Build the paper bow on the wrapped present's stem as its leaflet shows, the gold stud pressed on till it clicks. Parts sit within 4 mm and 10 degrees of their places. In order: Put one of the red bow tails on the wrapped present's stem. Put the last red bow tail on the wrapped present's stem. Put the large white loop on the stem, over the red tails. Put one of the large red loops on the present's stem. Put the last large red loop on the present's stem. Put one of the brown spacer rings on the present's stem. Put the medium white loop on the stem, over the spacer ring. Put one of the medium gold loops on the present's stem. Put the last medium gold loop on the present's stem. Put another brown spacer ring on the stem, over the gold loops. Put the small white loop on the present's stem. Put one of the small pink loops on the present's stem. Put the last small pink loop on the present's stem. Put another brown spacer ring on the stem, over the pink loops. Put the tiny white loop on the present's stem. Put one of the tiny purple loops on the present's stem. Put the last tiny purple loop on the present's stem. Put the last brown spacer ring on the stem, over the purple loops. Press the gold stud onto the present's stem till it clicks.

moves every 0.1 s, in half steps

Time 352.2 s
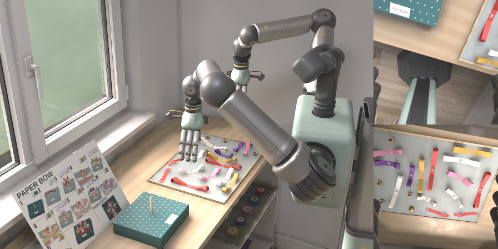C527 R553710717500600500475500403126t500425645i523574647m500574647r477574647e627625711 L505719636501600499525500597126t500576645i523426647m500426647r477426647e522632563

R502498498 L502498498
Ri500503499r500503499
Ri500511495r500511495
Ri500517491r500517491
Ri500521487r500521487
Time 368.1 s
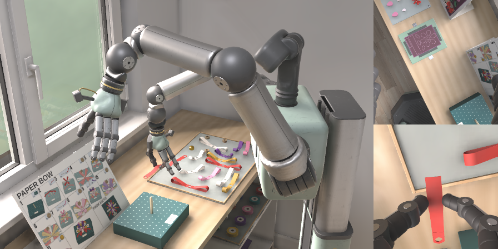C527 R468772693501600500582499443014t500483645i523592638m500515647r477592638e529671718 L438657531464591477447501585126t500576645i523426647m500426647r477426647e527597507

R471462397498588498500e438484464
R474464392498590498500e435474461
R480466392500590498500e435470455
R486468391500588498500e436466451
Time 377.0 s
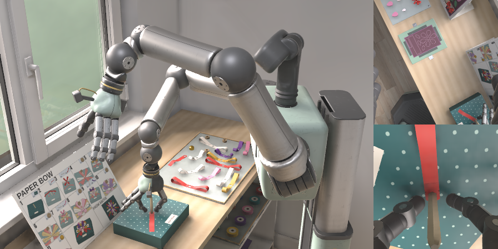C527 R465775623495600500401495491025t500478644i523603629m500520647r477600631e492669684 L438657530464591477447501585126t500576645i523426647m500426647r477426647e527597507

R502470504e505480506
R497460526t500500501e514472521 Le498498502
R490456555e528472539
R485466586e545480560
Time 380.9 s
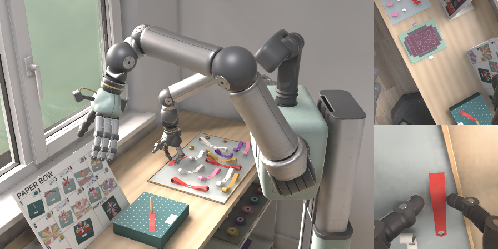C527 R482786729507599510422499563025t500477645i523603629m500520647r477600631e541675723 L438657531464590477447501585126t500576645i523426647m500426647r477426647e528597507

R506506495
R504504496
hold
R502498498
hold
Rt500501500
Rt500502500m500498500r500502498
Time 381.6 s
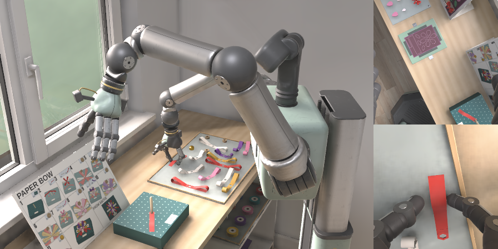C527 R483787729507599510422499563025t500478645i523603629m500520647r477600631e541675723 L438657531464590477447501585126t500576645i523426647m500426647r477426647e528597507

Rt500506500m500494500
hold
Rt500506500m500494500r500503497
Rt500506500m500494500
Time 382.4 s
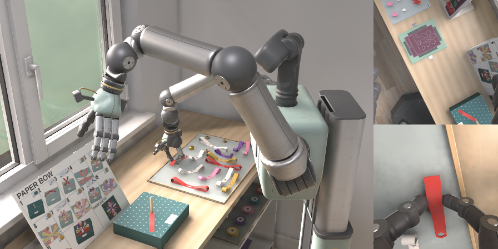C527 R483786728507599510422499563015t500482645i523599633m500514647r477596635e541675723 L438657531464591477447501585126t500576645i523426647m500426647r477426647e528597507

R491448477500494500500
R483434456500484500500i500496503r500501499
R475436432500458500500
R475448416500434500500
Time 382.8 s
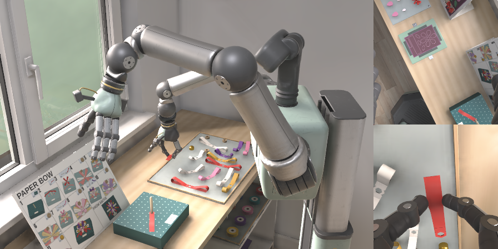C527 R478773717504599511410499543015t500482645i523594636m500515647r477596635e542672723 L439657531464590477447501585126t500576645i523426647m500426647r477426647e528597507

R476456412500420500500i500497502r500498501
R481460416500414500500e479484492
R485464413500410500500r500496502e477484492
R491468413500414500500e479484492
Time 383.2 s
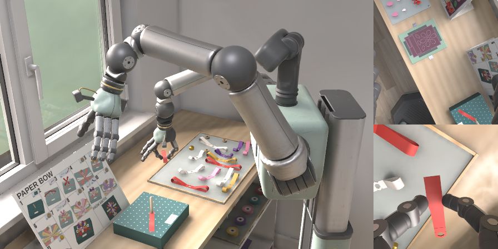C527 R474765699497599511402499479015t500482645i523592637m500515647r477593636e539669722 L438657531464591477447501585126t500576645i523426647m500426647r477426647e527596507

R494470410500414500500
R496470412500414500500
R500472411500414500500
R504476411500414500500
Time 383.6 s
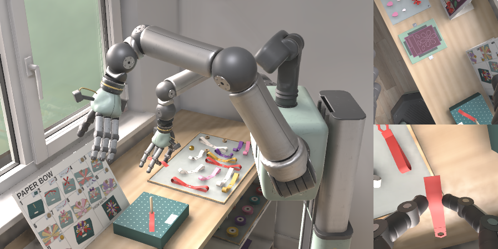C527 R473760682491599508430500429015t500482645i523592637m500515647r477592637e534667720 L438657531464590477447501585126t500576645i523426647m500426647r477426647e528597507

R508476411498414500500e468482483
R510478410498414500500
R514480408500412500500
R518484409500414500500
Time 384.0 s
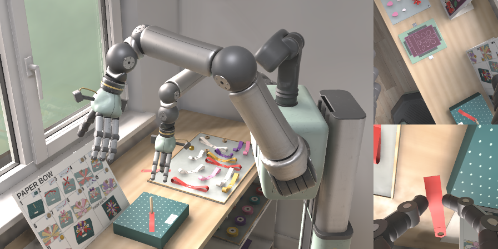C527 R475756662489599501489500401015t500482645i523592637m500515647r477592637e526663716 L438657531464590477447501585126t500576645i523426647m500426647r477426647e527596507

R518484409500416500500
R521486411500418500500e452480469
R523490413500432500500e448480461
R523496419500452500500e447488459
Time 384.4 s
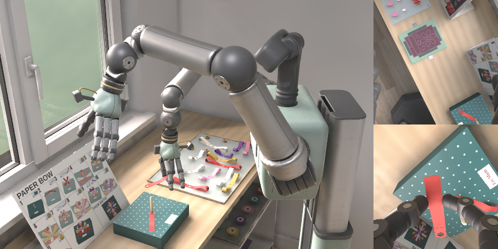C527 R480753641491599495550500413015t500482645i523592637m500515647r477592637e516660709 L438657531464590477447501585126t500576645i523426647m500426647r477426647e527596507

R520504440500472500500e458496466
R512508464
R506506485498498500500
R504502496
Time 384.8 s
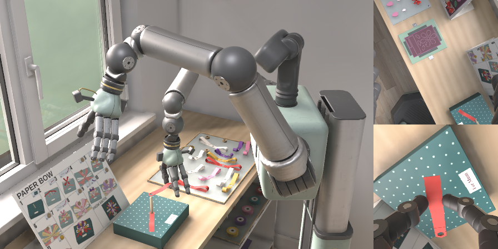C527 R482755634491599494557500418015t500482645i523592637m500515647r477592637e510660704 L438657530464591477447501585126t500576645i523426647m500426647r477426647e528596507

hold
hold
hold
hold
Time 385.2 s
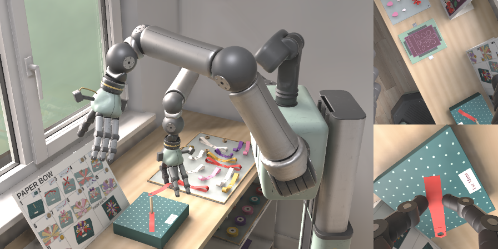C527 R482755634491599494557500418015t500482645i523592637m500515647r477592637e510660705 L438657531464590477447501585126t500576645i523426647m500426647r477426647e528596507

R502502500498502500500
R504506500496506502500
R504510502496506504500
R504510502496504504500
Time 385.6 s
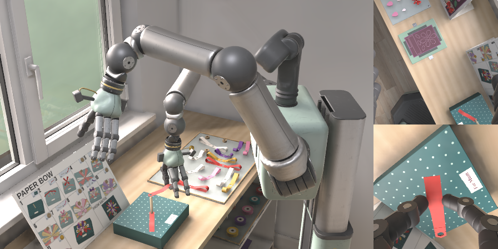C527 R482756634489599492555499416015t500482645i523592637m500515647r477592637e512661706 L438657531464591477447501585126t500576645i523426647m500426647r477426647e528596507

R504510500496502502500
R502512498
R502512498
R502512498
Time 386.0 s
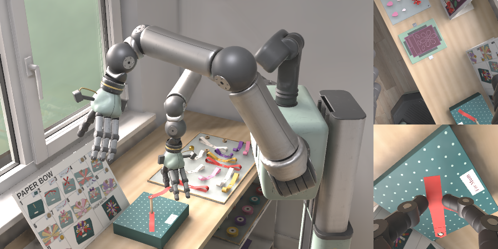C527 R482759634489599490554498416015t500482645i523592637m500515647r477592637e512663707 L438657531464591477447501585126t500576645i523426647m500426647r477426647e528596507

R502510500
R502508500
hold
hold
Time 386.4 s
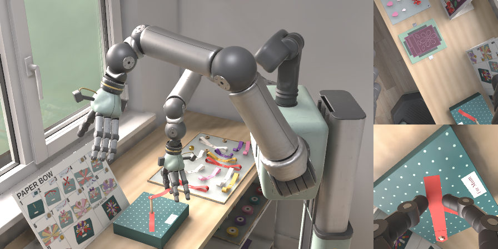C527 R482761635489599490554498416015t500482645i523592637m500515647r477592637e512664707 L438657531464591477447501585126t500576645i523426647m500426647r477426647e528596507

hold
Rt500502499m500498499
Rt500499500m500499500
Rm500501500
Rt500499500
Rt500499500m500501500
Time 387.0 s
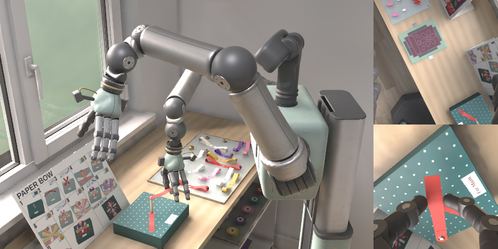C527 R482761634489599490554498416017t500481645i523592637m500516647r477592637e512664707 L438657531464591477447501585126t500576645i523426647m500426647r477426647e528596507

Rt500498500m500501500
Rm500501500
Rt500499500i500502498m500502500r500502498
Ri500506495r500506496
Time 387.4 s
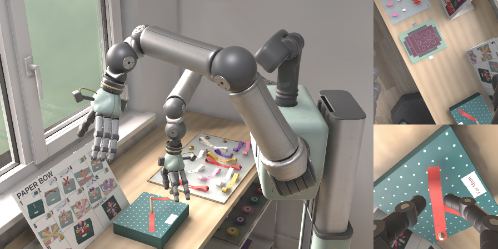C527 R482761634489599490554498416020t500480645i523592637m500517647r477592636e512664707 L438657531464591477447501585126t500576645i523426647m500426647r477426647e528596507

Ri500508494r500508494
Rr500507495
Ri500505496
hold
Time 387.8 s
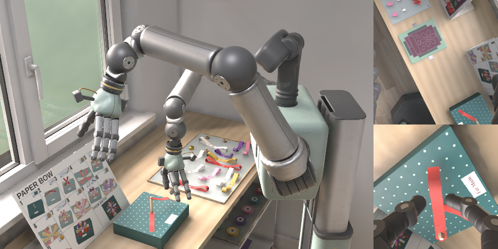C527 R482761634489599490554498416021t500480645i523600631m500518647r477600631e512664707 L438657531464591477447501585126t500576645i523426647m500426647r477426647e528596507

R500494496t500503500i500502498m500496500r500503498
R493484491t500505500m500494500
R480478484500500498500i500501499r500501499
R467480475500500496500t500502500m500499499
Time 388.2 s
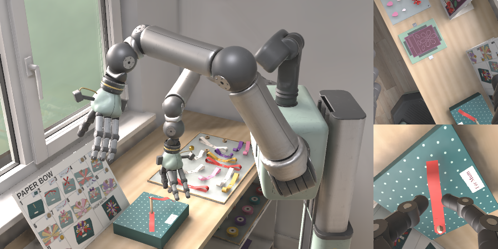C527 R480758633489599490554498416013t500483645i523602629m500514647r477603629e510663705 L439657531464590477447501585126t500576645i523426647m500426647r477426647e528596507

R458486468500500496500t500503499i500498502m500495498r500498502
R456492465500500496500t500501500i500501500m500499500r500501500
R456500465t500501500i500500501m500498500r500500501e461492458
R461508470500500498500t500502499i500497503m500498499r500498502
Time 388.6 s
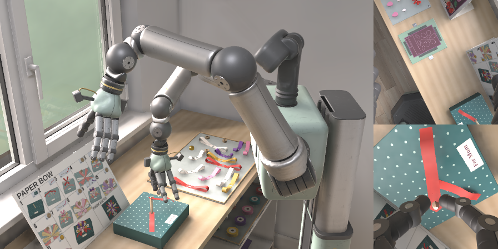C527 R470757626492599490554496416009t500485645i523603629m500511646r477602629e503661697 L438657531464591477447501585126t500576645i523426647m500426647r477426647e528596507

R472516479m500497499r500497503
R487524489t500501500i500501499m500501500r500501499
R498528496m500502501
R502530500t500500501
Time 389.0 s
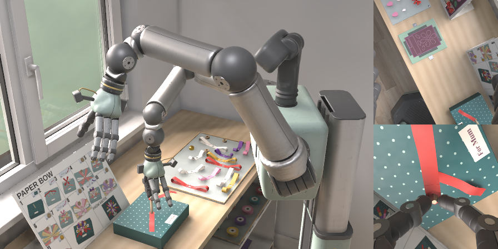C527 R466762623493599490554495416007t500486644i523600631m500511646r477601630e499663693 L438657530464591477447501585126t500576645i523426647m500426647r477426647e528596507

R502536500t500501500i500501499m500498500r500500499
R502546498i500499501r500496503
R502546498t500502499i500498502m500496499r500494505
R502538500r500497503
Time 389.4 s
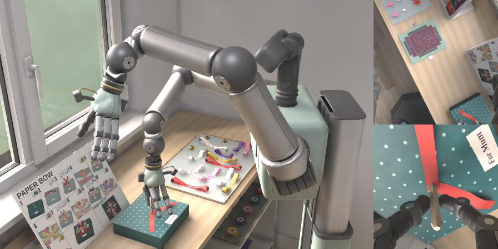C527 R466770623493599490554495416007t500485645i523600632m500510646r477600631e497669692 L438657531464590477447501585126t500576645i523426647m500426647r477426647e528596507

R504526500i500498501r500496503
Rr500496503
Ri500499501
Ri500496503
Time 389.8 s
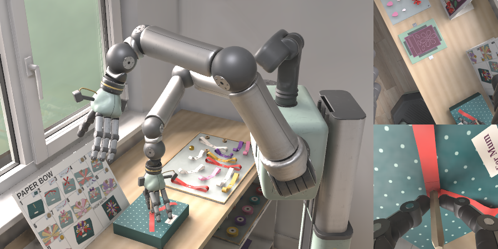C527 R466775623493599490554496416007t500486644i523598633m500510646r477594636e497671692 L438657531464591477447501585126t500576645i523426647m500426647r477426647e528596507

hold
R502502500t500501500i500498501m500499500
R502504500t500501500i500503498m500500501r500501500
R502504500t500499500i500504497m500501500
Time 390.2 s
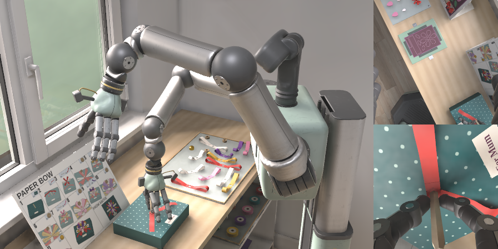C527 R466775623493599490554495416008t500485644i523595635m500511647r477594636e497671692 L438657530464591477447501585126t500576645i523426647m500426647r477426647e528596507

hold
R502492498t500498500m500501499r500499500
R502478498t500498500i500504497m500502500
R504466516t500494500i500504497m500505500e512474515
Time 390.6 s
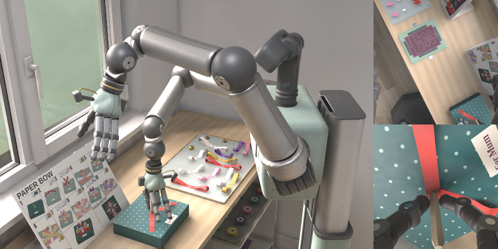C527 R466774623493599490554495416011t500484645i523595636m500512646r477592638e497670692 L438657531464591477447501585126t500576645i523426647m500426647r477426647e528596507

R507458546500502500500t500491500i500507494m500510500r500501499
R511462579500506500500t500489500i500504497m500513500r500512490
R516474607500514500500i500504496m500510499r500511491
R521486622500522498500t500496500m500506500r500512490
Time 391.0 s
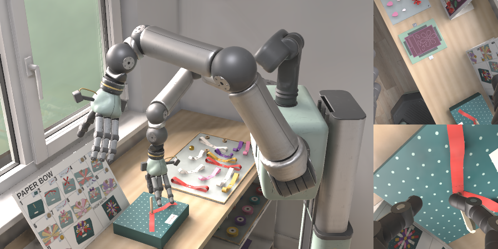C527 R468766639492599490549495413033t500474645i523600631m500524646r477595635e509666705 L438657530464591477447501585126t500576645i523426647m500426647r477426647e528596507

R525492624500528496500t500498500m500502500r500507494
R529496622502532496500r500507494e589504557
R533498619502534496500r500504496e592508550
R539500618502536498500r500503497e595512542
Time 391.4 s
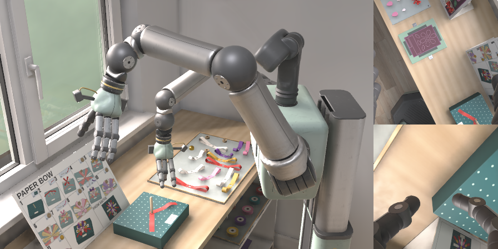C527 R474766666493599491528494404037t500472645i523602629m500527646r477602630e530668719 L438657531464591477447501585126t500576645i523426647m500426647r477426647e528596507

R543504620500536498500r500501499
R547508616500534496500
R553516615500534496500
R554516609502534496500
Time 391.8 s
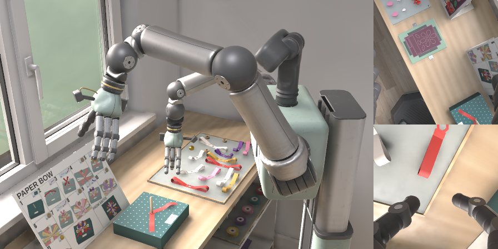C527 R484768692493599492502492400037t500472645i523602629m500527646r477603629e553673726 L439656531464590477447501585126t500576645i523426647m500426647r477426647e527596507

R560510610502536496500
R568506607500534498500
R573504603498534498500e588526496
R577502600500534498500e576514496
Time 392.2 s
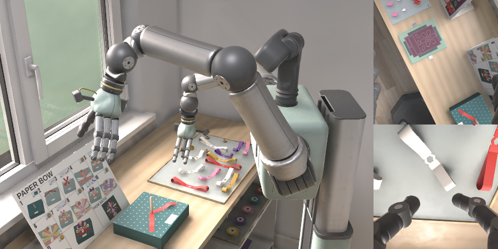C527 R498770716494600493475491403037t500472645i523602629m500527646r477603629e573678727 L438657531464591477447501585126t500576645i523426647m500426647r477426647e527596507

R579502596500534498500e568496493
R587504595500534496500e561482491
R584502591500534498500e555474490
R592506587500534498500e553472486
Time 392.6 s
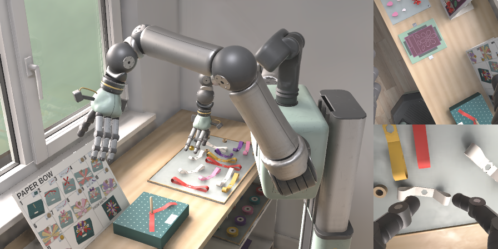C527 R516772737494600493451491413037t500472645i523602629m500527646r477603629e588675724 L438657531464591477447501585126t500576645i523426647m500426647r477426647e527596507

R595508582498532498500e547484487
R592512572498526498500
R587518563500516498500
R567518545502508500500
